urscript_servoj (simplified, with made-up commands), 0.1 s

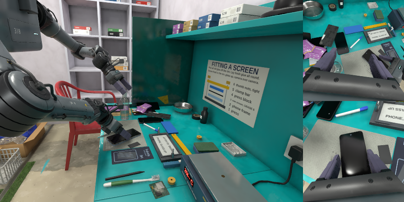R joints 39 35 -94 102 1 -47 -112, 435 -20 779, 57 35 -75, 51 -86 -1, 72. L joints 33 56 -58 129 -36 -51 -90, 464 146 957, 65 -28 -71, -40 -92 0, 88. Torso joints 466. Base. Camera 405 -738 1185, 22 92 -31, 98 -21 4
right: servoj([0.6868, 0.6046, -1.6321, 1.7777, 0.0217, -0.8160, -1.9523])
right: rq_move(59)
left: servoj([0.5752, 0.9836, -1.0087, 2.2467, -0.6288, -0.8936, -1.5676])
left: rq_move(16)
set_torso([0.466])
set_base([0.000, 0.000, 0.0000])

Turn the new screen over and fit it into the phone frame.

right: servoj([0.6875, 0.6030, -1.6266, 1.7749, 0.0093, -0.8133, -1.9451])
right: rq_move(16)
left: servoj([0.5762, 0.9833, -1.0079, 2.2460, -0.6316, -0.8927, -1.5655])
set_base([0.000, 0.000, -0.0001])
